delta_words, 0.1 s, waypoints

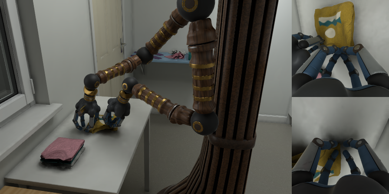R -344 697 1260, -23 97 7, -54 -19 82, 32, tips 0 -27 178, 26 0 179, 0 25 179, -22 0 178. L -198 665 1245, -43 87 26, 76 18 63, 5, tips 0 13 176, 8 1 173, 1 -12 175, -12 -1 175. Base. Camera 1521, 0 38 92, 100 1 0

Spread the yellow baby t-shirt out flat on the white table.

R right 1 down 2 away 1 tipaway 0 close 8t500504500i495500500m500495500r503500501 L up 1 tipnear 1 close 5t500492495i493499496m499512492r514501492 B500499500
